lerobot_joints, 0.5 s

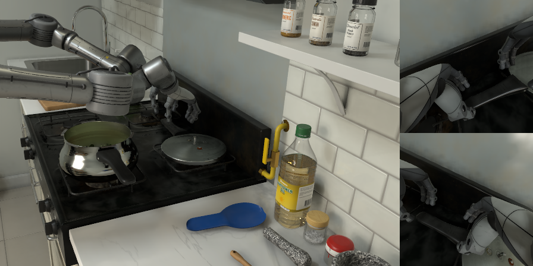R joints 77 32 -79 78 51 -54 80, 809 -10 1028, -1 24 -97, 100 -1 -1, 59, tips 13 14 134, 25 89 135, 7 89 135, -11 89 132. L joints 77 45 -88 82 58 -39 76, 817 126 1013, -1 -28 -96, -100 2 0, 51, tips 13 -17 134, 24 -84 135, 7 -85 135, -11 -85 131. Torso joints 812. Base. Camera 189 -1245 1561, 46 80 -39, 87 -48 4
{"right_j1.pos": 76.5, "right_j2.pos": 31.7, "right_j3.pos": -79.0, "right_j4.pos": 78.0, "right_j5.pos": 51.4, "right_j6.pos": -54.0, "right_j7.pos": 80.0, "right_grip.pos": 57, "right_thumb_x.pos": 12.5, "right_thumb_y.pos": 13.6, "right_thumb_z.pos": 134.1, "right_index_x.pos": 24.5, "right_index_y.pos": 88.6, "right_index_z.pos": 135.1, "right_middle_x.pos": 6.5, "right_middle_y.pos": 89.0, "right_middle_z.pos": 135.0, "right_ring_x.pos": -11.4, "right_ring_y.pos": 89.5, "right_ring_z.pos": 131.7, "left_j1.pos": 77.1, "left_j2.pos": 44.8, "left_j3.pos": -87.8, "left_j4.pos": 81.6, "left_j5.pos": 58.2, "left_j6.pos": -39.1, "left_j7.pos": 75.6, "left_grip.pos": 49, "left_thumb_x.pos": 13.1, "left_thumb_y.pos": -17.1, "left_thumb_z.pos": 133.9, "left_index_x.pos": 24.5, "left_index_y.pos": -84.3, "left_index_z.pos": 135.3, "left_middle_x.pos": 6.5, "left_middle_y.pos": -84.7, "left_middle_z.pos": 135.3, "left_ring_x.pos": -11.5, "left_ring_y.pos": -85.3, "left_ring_z.pos": 130.9, "t1.pos": 812.0, "forward.pos": 0.0, "left.pos": 0.0, "turn_left.pos": 0.0}

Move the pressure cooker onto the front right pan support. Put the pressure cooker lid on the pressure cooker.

{"right_j1.pos": 76.2, "right_j2.pos": 27.7, "right_j3.pos": -79.3, "right_j4.pos": 73.6, "right_j5.pos": 49.8, "right_j6.pos": -53.1, "right_j7.pos": 80.3, "right_grip.pos": 57, "right_thumb_x.pos": 12.3, "right_thumb_y.pos": 13.3, "right_thumb_z.pos": 134.1, "right_index_x.pos": 24.5, "right_index_y.pos": 88.7, "right_index_z.pos": 135.1, "right_middle_x.pos": 6.5, "right_middle_y.pos": 89.1, "right_middle_z.pos": 135.0, "right_ring_x.pos": -11.4, "right_ring_y.pos": 89.6, "right_ring_z.pos": 131.7, "left_j1.pos": 77.1, "left_j2.pos": 44.9, "left_j3.pos": -87.8, "left_j4.pos": 81.6, "left_j5.pos": 58.3, "left_j6.pos": -39.1, "left_j7.pos": 75.6, "left_grip.pos": 49, "left_thumb_x.pos": 12.7, "left_thumb_y.pos": -16.8, "left_thumb_z.pos": 133.9, "left_index_x.pos": 24.5, "left_index_y.pos": -84.4, "left_index_z.pos": 135.3, "left_middle_x.pos": 6.5, "left_middle_y.pos": -84.6, "left_middle_z.pos": 135.3, "left_ring_x.pos": -11.5, "left_ring_y.pos": -85.5, "left_ring_z.pos": 130.9, "t1.pos": 812.0, "forward.pos": 0.1, "left.pos": -0.1, "turn_left.pos": 0.0}
